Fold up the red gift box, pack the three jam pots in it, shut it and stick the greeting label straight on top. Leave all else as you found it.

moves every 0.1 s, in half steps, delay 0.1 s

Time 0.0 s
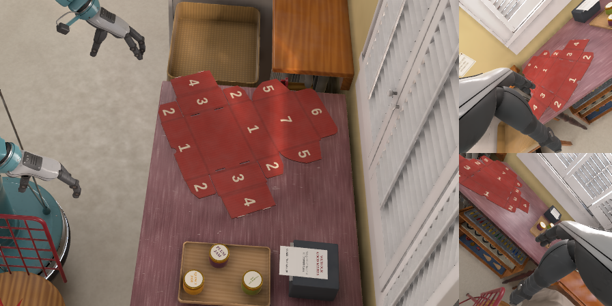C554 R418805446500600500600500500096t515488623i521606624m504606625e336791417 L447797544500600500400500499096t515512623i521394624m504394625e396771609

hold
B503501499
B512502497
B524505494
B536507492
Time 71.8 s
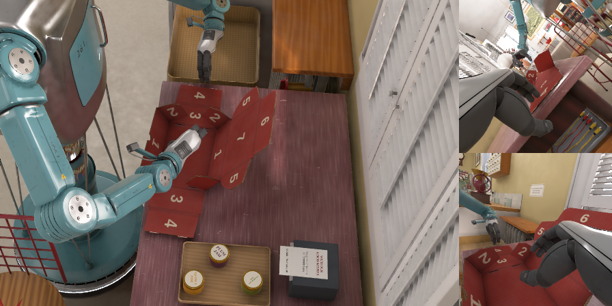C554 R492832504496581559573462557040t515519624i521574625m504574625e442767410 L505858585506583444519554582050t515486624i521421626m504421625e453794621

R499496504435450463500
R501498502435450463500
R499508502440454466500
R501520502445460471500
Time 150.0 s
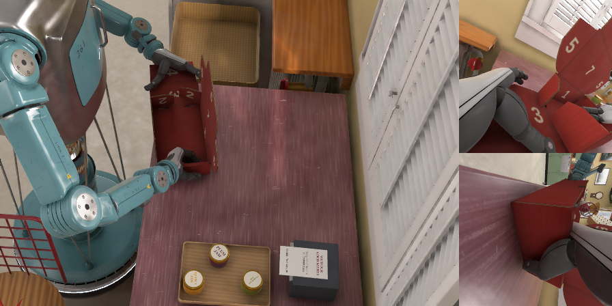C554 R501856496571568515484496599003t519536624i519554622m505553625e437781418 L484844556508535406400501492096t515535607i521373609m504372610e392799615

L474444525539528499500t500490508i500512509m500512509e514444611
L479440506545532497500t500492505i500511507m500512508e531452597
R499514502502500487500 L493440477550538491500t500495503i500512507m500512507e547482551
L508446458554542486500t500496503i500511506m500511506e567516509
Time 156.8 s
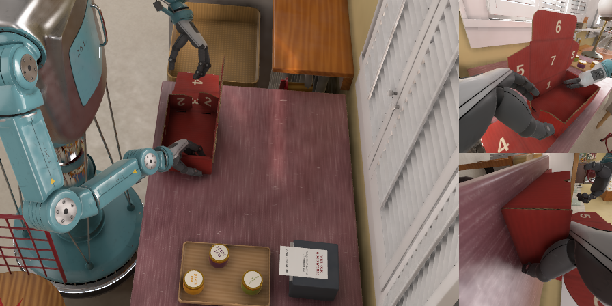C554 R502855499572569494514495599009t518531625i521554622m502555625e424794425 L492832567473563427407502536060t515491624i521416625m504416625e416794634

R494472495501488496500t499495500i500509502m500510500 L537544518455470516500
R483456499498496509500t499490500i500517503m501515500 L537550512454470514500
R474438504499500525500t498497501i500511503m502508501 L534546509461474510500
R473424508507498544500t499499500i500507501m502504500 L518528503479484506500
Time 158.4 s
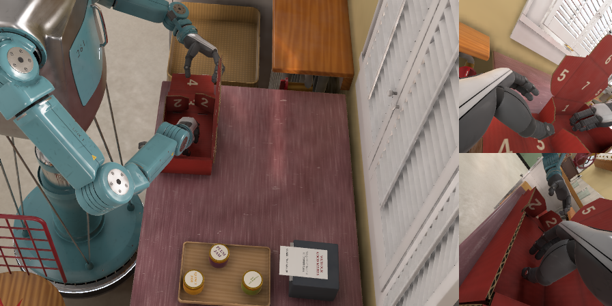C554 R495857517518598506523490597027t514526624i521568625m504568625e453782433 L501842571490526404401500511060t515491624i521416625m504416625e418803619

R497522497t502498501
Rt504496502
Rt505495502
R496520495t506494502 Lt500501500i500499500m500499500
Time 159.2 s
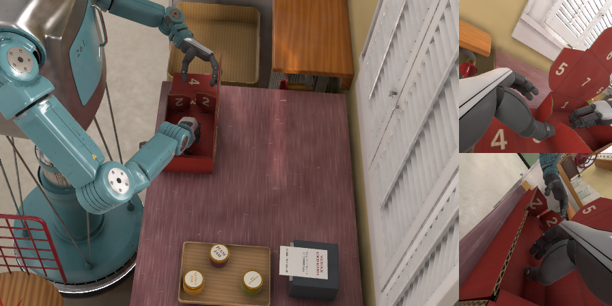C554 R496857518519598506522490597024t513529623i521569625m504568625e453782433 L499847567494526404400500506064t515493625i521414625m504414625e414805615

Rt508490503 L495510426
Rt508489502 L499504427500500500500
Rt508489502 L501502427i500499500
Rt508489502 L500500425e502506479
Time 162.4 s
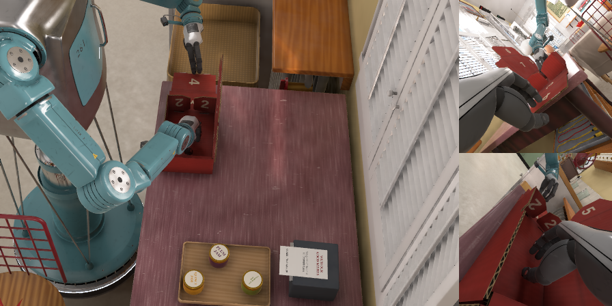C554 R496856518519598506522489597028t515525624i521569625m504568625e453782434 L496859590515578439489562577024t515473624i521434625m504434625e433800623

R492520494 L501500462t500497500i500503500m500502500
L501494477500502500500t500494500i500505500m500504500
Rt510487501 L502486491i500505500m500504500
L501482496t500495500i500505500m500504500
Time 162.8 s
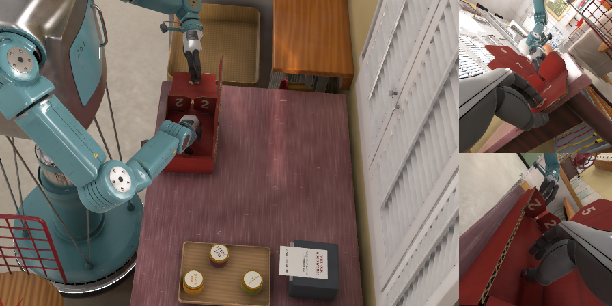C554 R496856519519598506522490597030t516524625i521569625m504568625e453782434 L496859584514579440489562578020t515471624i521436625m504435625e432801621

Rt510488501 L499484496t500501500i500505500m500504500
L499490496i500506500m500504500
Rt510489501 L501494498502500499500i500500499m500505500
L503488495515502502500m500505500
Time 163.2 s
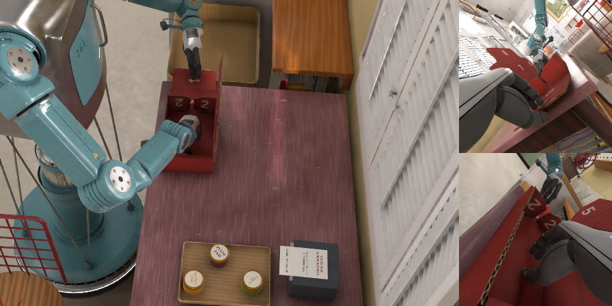C554 R496856519519598506522490597031t517522625i521569625m504568625e453782434 L496856583514579440489562578013t515470625i521442626m504441625e429801622

Rt507491501 L503480489528506504500i500498500m500505500e484486530
Rt505492501 L501476483533508505500t500494499i500503500m500500499
Rt503493501 L502476480533508505500t501486496i500508498m500501498
L502478479533508505500t501479493i499512496m500503498
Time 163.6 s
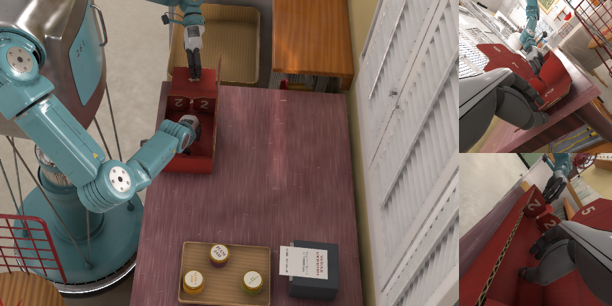C554 R496856519518598506522490597031t520522625i521569625m504568625e453782434 L496852582510589456492545589012t515470625i521442625m504444625e427798628

Rt502494501 L501480475535508504500t501481494i499510496m500505498
Rt501494501 L500484473534508502500t501486496m500506498
Rt500495501 L500486473534508502500t501488496i500509496
L502488470534508502500t501488496m501506498
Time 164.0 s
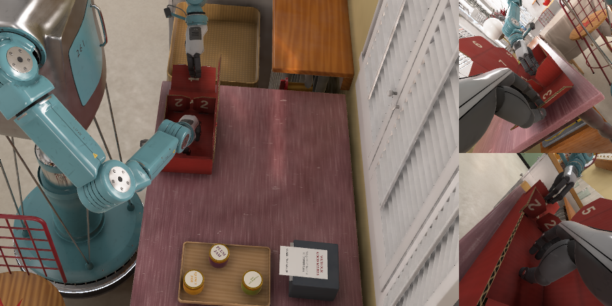C554 R496856519518598506522490597030t519523624i521569625m504568625e453782434 L496848578506598479496521598001t516462623i520447624m504445624e430795632

Rt500496501 L500490473530506502500t501490497i500507498m501504499
Rt499496501 L502498491509504502500t500497499i499502500m500501500
L502504514484502501500t500500499i499499500m499498500
Rt499496501 L502510527471502500500t500501500i499498500m499497500
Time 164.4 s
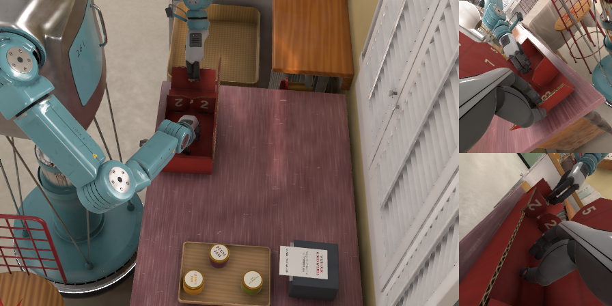C554 R495856518518598506522490597029t518524624i521569625m504568625e453782434 L496847575505600492500508600001t516463623i521448624m504447624e433794632

Rt498497501 L502514529469502501500t500498500i500500499m500499500
L507514523470502498500t500498500i500499500m500499500
L508516519474500497500t500501499i500497500m500496500
Rt498497501 L510518514476500497500t500510500i500487501m500488501
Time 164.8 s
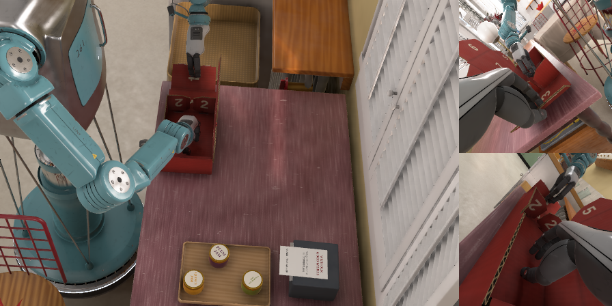C554 R495856518518598506523490597029t517525624i521569625m504568625e453782434 L497849579505595470502530595004t516464624i520445624m504445624e431795631

L513520509477502494500t500519500i501478501m500483501
Rt497497501 L516520504479502494500t500522501i501479501m500483501
Rt497498501 L514518504482502495500t500513501i501488501m500488501
L509512503i500496500
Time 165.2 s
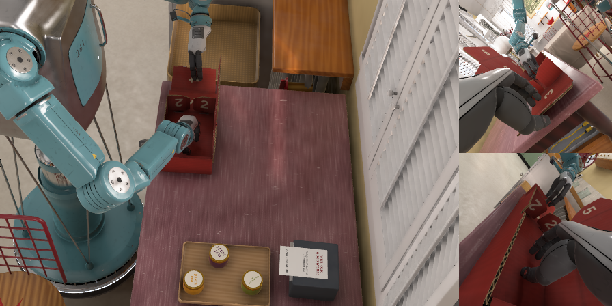C554 R495856518518598506523490597028t517525624i521569625m504568625e453782434 L499852581508589454504545589043t515484624i521424625m504427625e435798626

Rt497498501 L504506501498500499500t500499500
Rt496498501 L502504499500500500500
hold
hold
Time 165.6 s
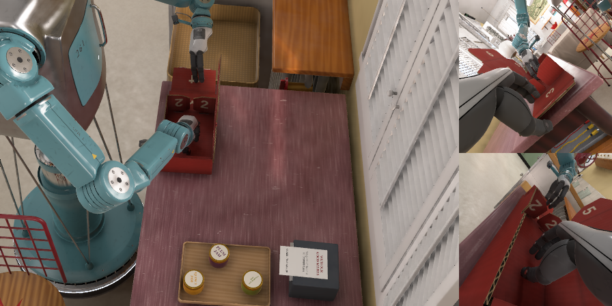C554 R495856518518598506523490597028t516525625i521569625m504568625e453783434 L500853581509587452505548587047t516485624i521422625m504423626e435798626

L511500486490504495500
L519500473480510489500
Rt496498500 L522500462476510489500
L521502458478508488500
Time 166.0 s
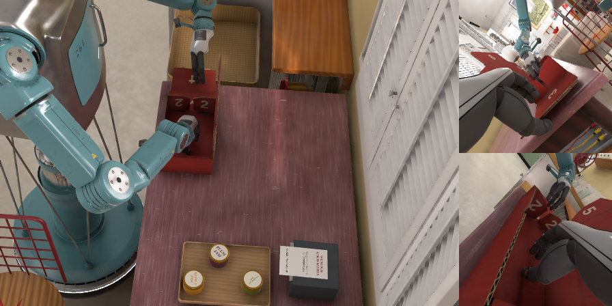C554 R495856518518598505523491597028t516525625i521569625m504568625e453783434 L502853577511582443511556582047t516485624i521422625m504423626e441799621

L516500456480506489500
Rt495498500 L512498457481504493500t499501500i500499500m500498499
L507494460487502498500
L504488463492502500500t499503500i500497500m500497500
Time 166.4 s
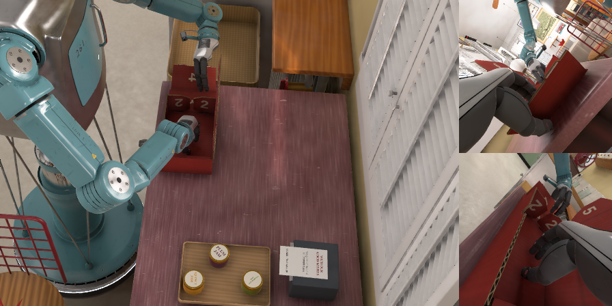C554 R495856518517598505523491597028t516525624i521569625m504568625e453783434 L505852567514571431518566573049t515486624i521422625m504422625e446800614

Rt495498501 L502478470494502500500t500504500i500496500m500496500
L500472479494502500500
L499470484492502500500t500505500i500494500m500494500
L499470484490502501500t500501500i500497500m500497500
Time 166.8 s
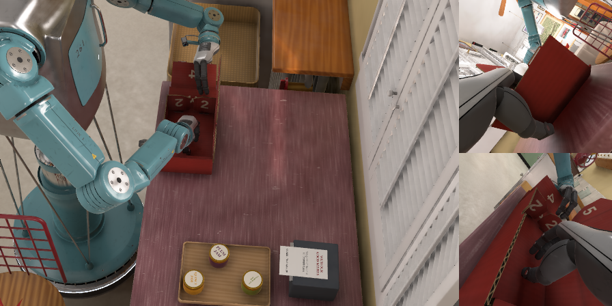C554 R495856518517598505523491597028t515525625i521569625m504568625e453783434 L504847562513568428519570569059t515492624i521418625m504418625e444802613

L501470481488502502500t500505500i500493500m500493500
L501470481486502502500t500501500i500497500m500497500
L501472481485504505500t500506500i500492500m500493500
L502474479485504505500t500501501i500497500m500497500
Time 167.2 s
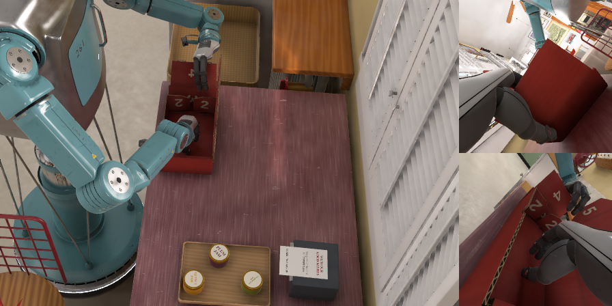C554 R495856518517598505523491597028t515525625i521569625m504568625e453783434 L504840558511561422519576562072t515499624i521412625m504412625e443802611

Rt495498500 L502476479480504504500t500505500i500493500m501492500
L502478480476504503500t500501501i500497500m501496500
L503484482475506506500t500504500i500493500m500493500
L503488482476506505500
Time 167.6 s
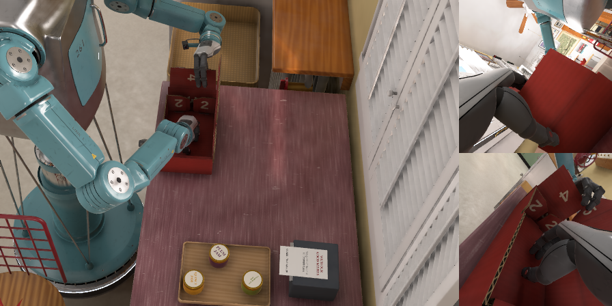C554 R495856518517598505523491597028t515525625i521569625m504568625e453783434 L503835554507549413519585549087t515507624i521405625m504405625e447802607

L503492482478504504500
L502496485482502503500m500499500
L502500491489502503500t499497501
hold
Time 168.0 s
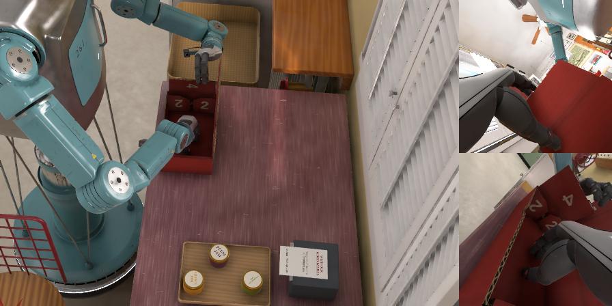C554 R495856518517598505523491597028t515525625i521569625m504568625e453783434 L503832550503536407518591536094t515510624i521400625m504401625e451802603

Lt500496501
Lt500496501
Rt495498500 Lt500496501
Lt500496501
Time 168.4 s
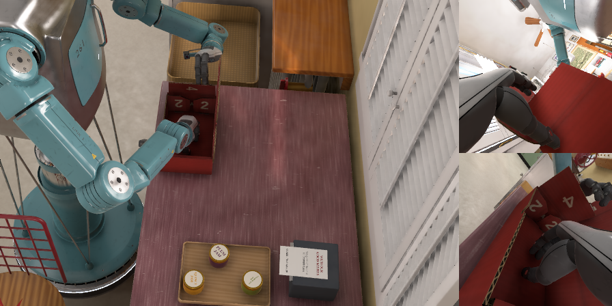C554 R495856518517598505523491597028t515525625i521569625m504568625e453783434 L503832550503535407517592535092t515508624i521400625m504401625e451802602

L503502497498502499500i500501500
L503506497497502497500t500494501i500504501m500502500
L505508496496502495500t500489502i500507501m500504500
L506510500496500495500t500483502i500511501m500506500
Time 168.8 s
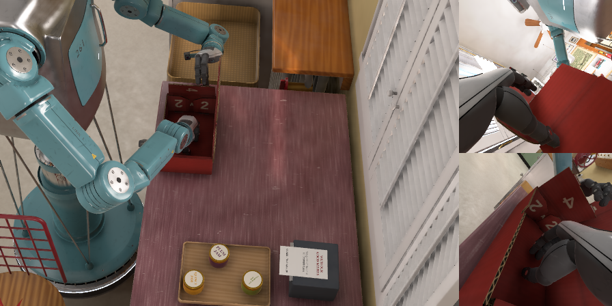C554 R495857518517598505523491597028t515525624i521569625m504568625e453783434 L503833550502534406519592534087t515505625i521403626m504402625e454800601

L509510502498500494500t500486502
Rt496498500 L509510502498500494500t501484501i500508500m500505500
Rt497498500 L508510500502500491500t501488500m500504500
Rt500497501 L508510498510498491500t501489499i500505500m500504500
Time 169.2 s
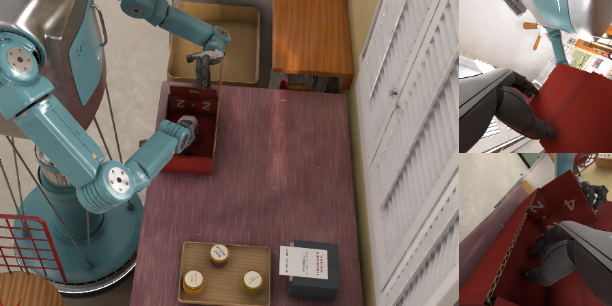C554 R495857518518598505523491597028t511526624i521569625m504568625e453783434 L505834551504533406523592533071t515495626i521412626m504407625e458798600

Rt502497501 L505512494519496488500t500490499i500508500m500503500
Rt504497501 L501512489529490487500
Rt505496501 L498512486539486484500e422526540
Rt506496501 L495516483548482479500t499495500
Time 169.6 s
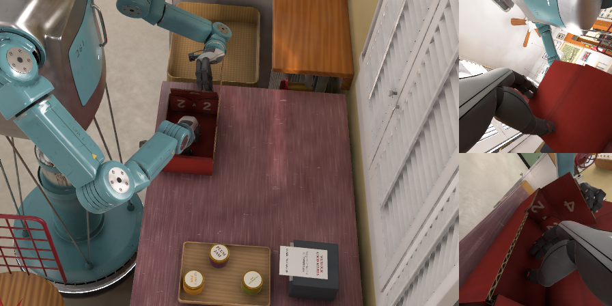C554 R495857518518598506522490597027t510526623i521569625m504568625e453783434 L506837549512547412529583548064t517487626i521404625m504411625e447802606

Rt506496502 L494520481553478476500
Rt507496502 L492524481555476475500
Rt508496502 L493526483553474474500t500492499i500522500m500508499
Rt508496502 L496526487547474475500t501489498i500523500
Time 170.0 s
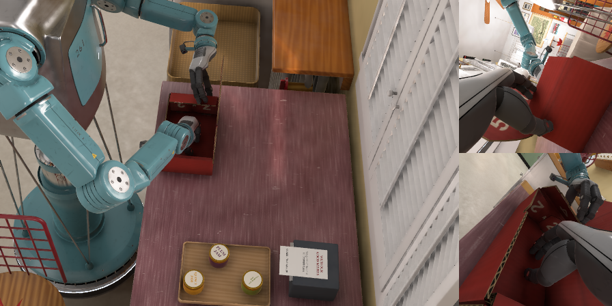C554 R496857518519598506522490597027t511526624i521569625m504568625e453782434 L505840547534572439530553579064t515487625i521404625m504412625e431805613

Rt509496502 L499526490540476480500t502487498i500520500
L500528494532480488500t504485498i499518500m500504500
Rt510496501 L501528496525484493500t505483497i499517499m500505500
L500524500520486496500t502488498i500514499m500508500
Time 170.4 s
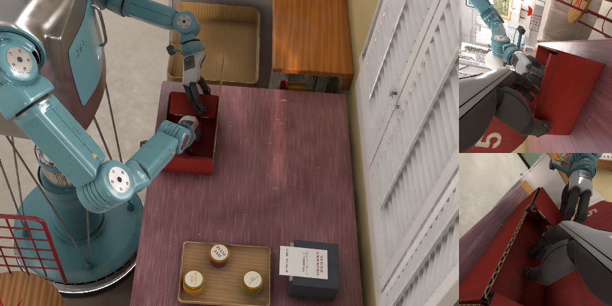C554 R496857518519598506522490597027t513526624i521569625m504568625e453782434 L505845546551580468521525595044t514480624i521421625m504420624e425805614

Rt510496501 L498522501516488499500t501487498i500512499m500508500
Rt510496501 L499522502515490502500t501487497i500511498m500507499
L501522504514492504500t502486497i500509498m500507499
Rt511496501 L502524506512492505500t503486497i500508498m500506499
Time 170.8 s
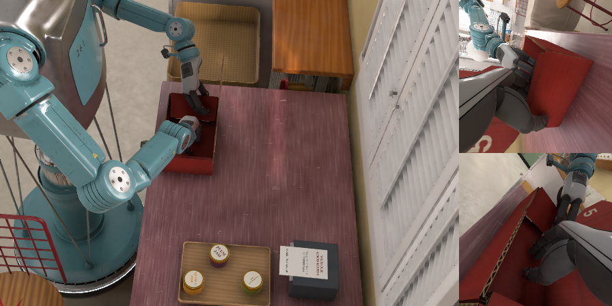C554 R496857518519598506522490597028t513526624i521569625m504568625e453782434 L505850548554582482513513598026t513472622i521432624m504430624e423806612

L502526508511492503500m500505500
Rt511496501 L502526506509494502500t502490498i500506499m500504500
Rt511496501 L502524506i500508499m500503500
L501524504t501492498i500509499m500503500
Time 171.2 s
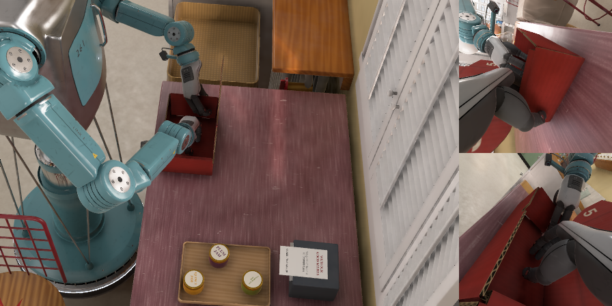C554 R496857518519598506522490597027t514526624i521569625m504568625e453782434 L506853549553584490509507599017t514466622i521434624m504435624e423806610

Rt512495501 L501522504502500501500t501491498i500509499m500504500
L499516502i500509498m500504499
Lt502491498m500504499
Rt512495501 Lt502494499i500506499
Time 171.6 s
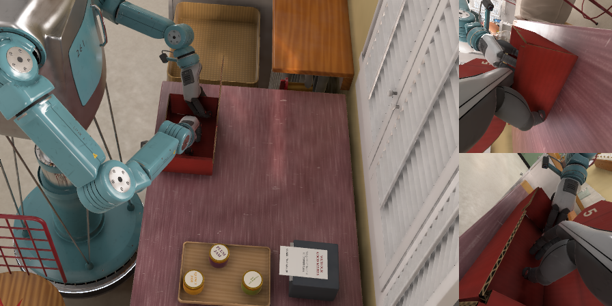C554 R496857518519598506522490597028t514526624i521569625m504568625e453782434 L506856550553584491508506599012t513465622i521438624m504438624e423806610

Lt502498500i500503500m500502500
Lt501501500i500501500m500501500
Rt513495501 L504506501501502502500t501503501i500500501m500500501
L511500501501504502500t501504501i500499500
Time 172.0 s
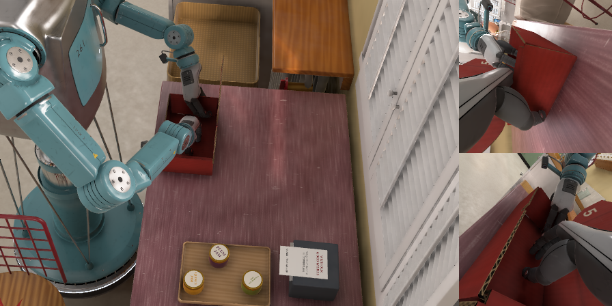C554 R496857518519598506522490597028t514526624i521569625m504568625e453782434 L506856549553584491508506599014t513467623i521437625m504438624e423806610

L513498502500504500500m500499500
L509498503t501502500m500499500
Lt501503501i500499500m500498500
Rt512495501 Lt501502501m500498501
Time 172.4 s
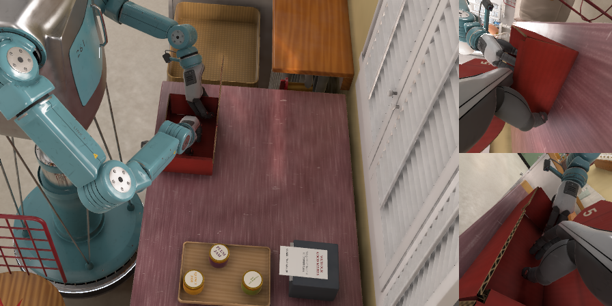C554 R497856518519598506522490597028t515526624i521569625m504568625e453782434 L507856549552585489511506599019t515470623i521435625m504436625e425806610

L502500501t500497501m500499500
hold
Rt511495501 Lt500495500
Lt500495500i500501500
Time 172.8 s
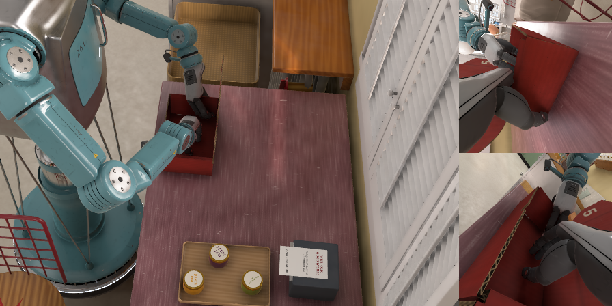C554 R497856518519598506522490597028t515526624i521569625m504568625e453782434 L507856549552584489510506599019t515468624i522433625m504434625e425806610

Lt500495500
hold
Lt501489496i499510498m500504499
Lt503476489i499519494m501509497
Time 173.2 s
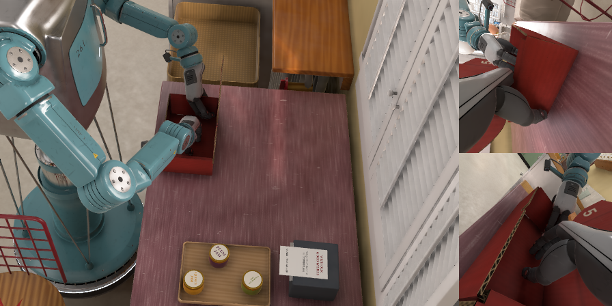C554 R497856518519598506522490597028t515526624i521569625m504568625e453782434 L507856550552584489510506599017t515465625i522433626m504434625e425806610

Rt510495501 Lt505466482i499525490m501513495
Li499521491
Li498520491
Lt504471485i497518492m500508497
